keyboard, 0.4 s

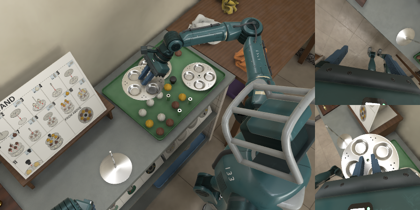R -64 1033 743, -56 78 -27, -45 -1 89, 20. L -225 988 164, 0 100 0, 28 0 96, 110. Base. Camera 1292, -1 86 52, 100 1 0

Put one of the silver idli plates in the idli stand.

R> a6 r4 s90 q1 x20
